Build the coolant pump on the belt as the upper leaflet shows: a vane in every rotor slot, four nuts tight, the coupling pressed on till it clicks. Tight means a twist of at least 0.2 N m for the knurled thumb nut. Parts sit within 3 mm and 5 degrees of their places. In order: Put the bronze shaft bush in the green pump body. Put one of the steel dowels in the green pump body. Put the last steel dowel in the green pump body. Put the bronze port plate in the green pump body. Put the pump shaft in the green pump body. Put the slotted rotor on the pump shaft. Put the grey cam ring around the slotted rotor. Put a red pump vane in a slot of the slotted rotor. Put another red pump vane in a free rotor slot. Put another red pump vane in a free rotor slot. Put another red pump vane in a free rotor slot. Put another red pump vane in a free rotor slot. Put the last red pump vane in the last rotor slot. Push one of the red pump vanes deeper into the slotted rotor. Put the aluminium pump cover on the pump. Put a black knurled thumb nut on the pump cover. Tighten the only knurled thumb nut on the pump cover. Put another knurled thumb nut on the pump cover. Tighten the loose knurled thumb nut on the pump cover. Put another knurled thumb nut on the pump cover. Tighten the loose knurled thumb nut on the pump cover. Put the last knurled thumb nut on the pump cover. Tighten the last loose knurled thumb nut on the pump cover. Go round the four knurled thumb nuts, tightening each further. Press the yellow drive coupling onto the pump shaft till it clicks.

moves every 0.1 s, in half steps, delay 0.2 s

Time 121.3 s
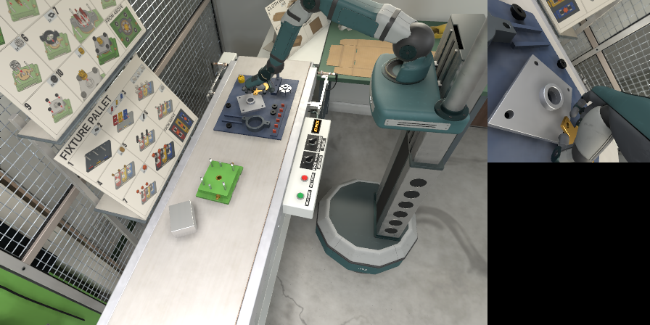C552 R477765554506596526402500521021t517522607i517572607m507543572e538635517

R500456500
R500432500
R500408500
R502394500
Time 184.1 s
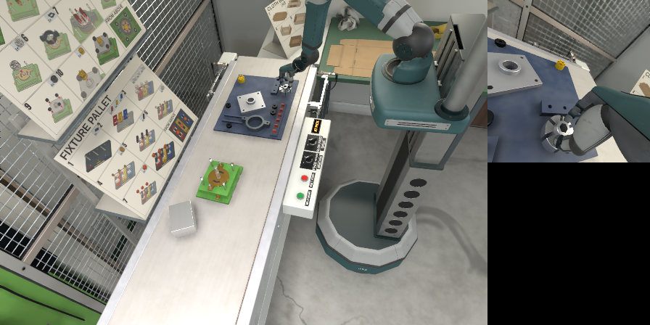C552 R514758556490599492440500580013t515526624i515566626m507543574e552620527

Rt500504499
Rt501512497i502486496m500500497
Rt502519494i503480492
Rt502520493i503478491m500500497
Rt502522493i504478491m500500497
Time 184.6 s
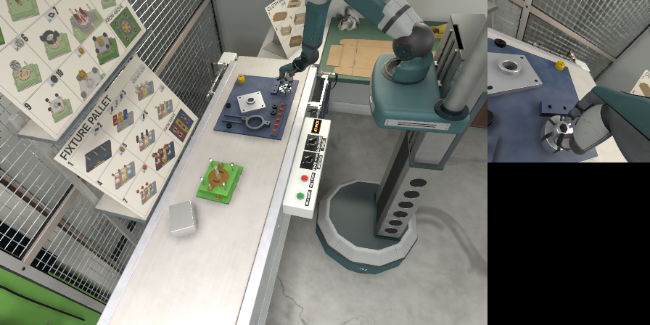C552 R514758556490599492440500580010t515528624i515562626m507544572e552620527

Ri504479492m500500497
Rm500500497
Rm500500497
hold
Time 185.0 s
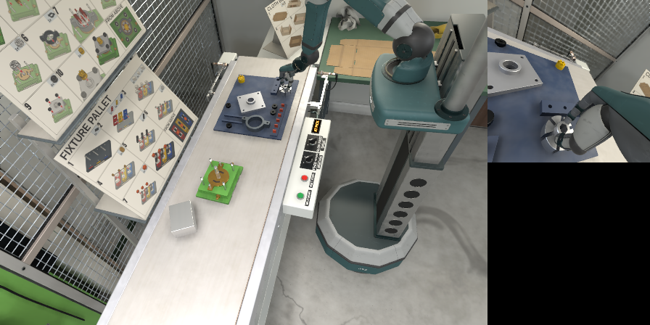C552 R514758556490599492440500580009t515529624i516561625m507544569e552620527

Rt502521493m500500497
R500500500497506503500
R500500500496512507500m500500497
R502500500493518513500
R504500501492522515500
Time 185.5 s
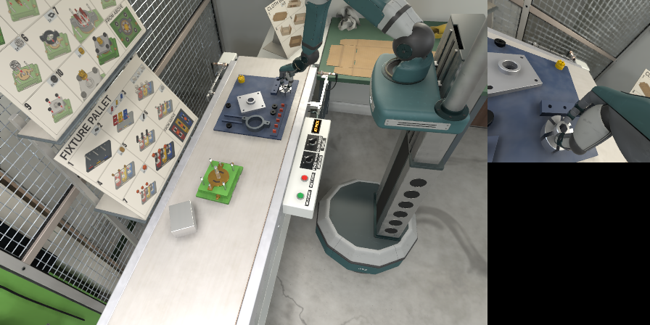C552 R514758556488599491443500582009t515529624i517561625m507544565e553620527

R504500501490526516500t503521493m500501498
R504500501490526518500
R506502501491526521500
R506502499493524521500
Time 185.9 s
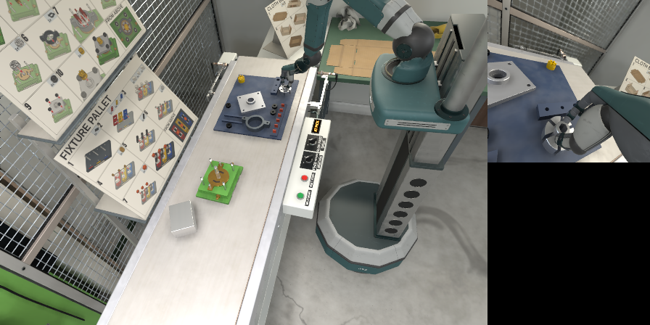C552 R514758556478597488454500589009t515529624i517561626m507544563e553621528

R504502499493524521500
R504502499493522521500
R504500499496518518500
R502500499497510512500t504521493
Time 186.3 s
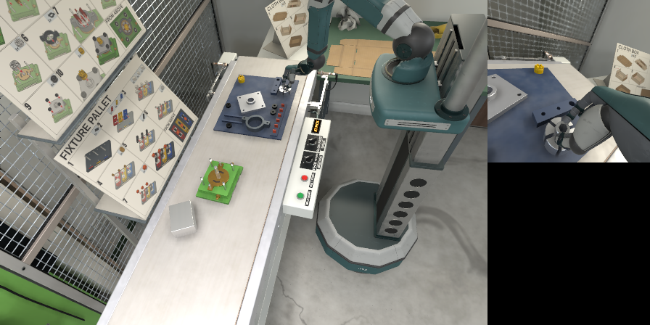C552 R514758557460591488473500596009t515529624i517561626m507545562e552625530

R500500500500502502500
R498498501502494492500
R496498501506486485500
R496498501506480481500
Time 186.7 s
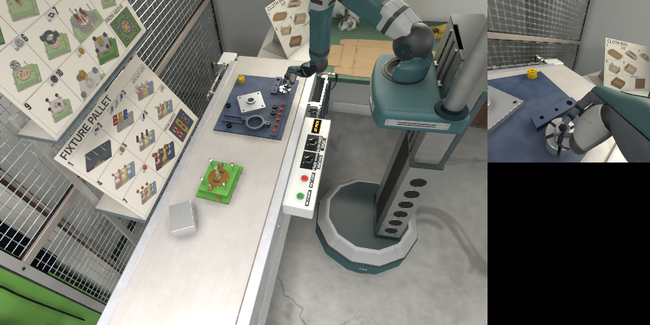C552 R514758556454588490479500598009t515529624i517561626m507545562e552626530

R496498499507478479500
R496498499506478481500
R496498499506482485500
R496498499505486489500
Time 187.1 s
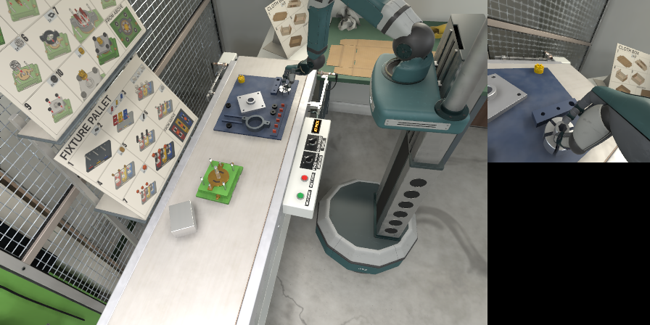C552 R514758557468594488465500594009t517529624i517561625m507545562e553622529

hold
hold
hold
hold
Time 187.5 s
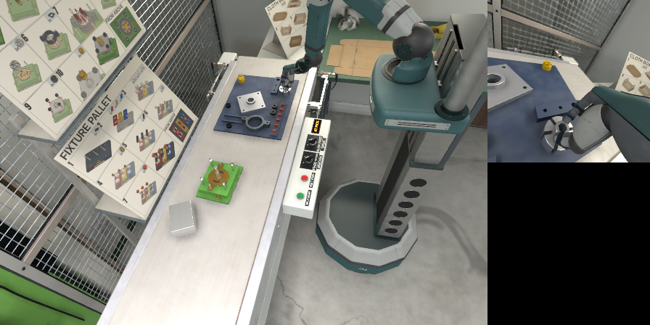C552 R514758557475596489457500590009t518529624i517561625m507545562e553622528

hold
R499498498
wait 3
R500476500
R499452496
R490432481500496500500
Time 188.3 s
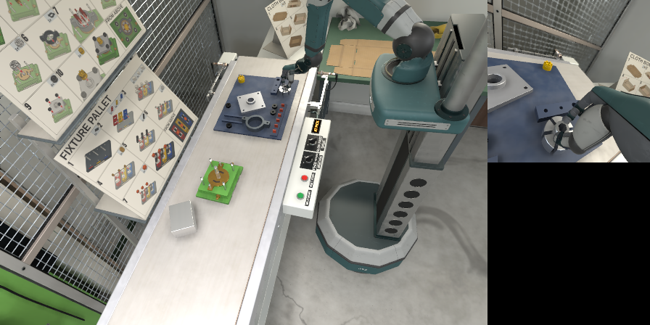C552 R514757556475596488457500590009t518529624i517561625m507545562e553620528

R478422462500490500500
R464422442500484500500
R455430428500480500500
R449440418498478500500
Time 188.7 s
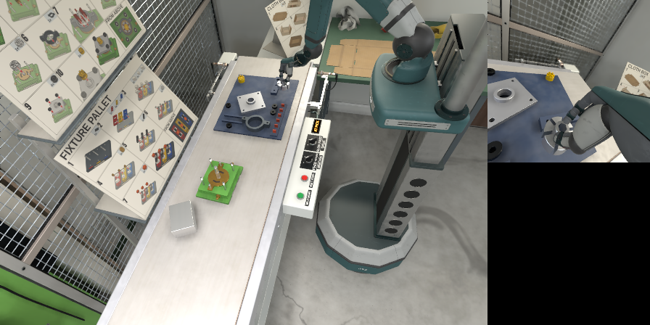C552 R511744552475596488453499588009t518529624i517561625m507545562e555611522

R446448414498478500500
R444460407498476500500
R440470404500474500500
R439480402500474500500
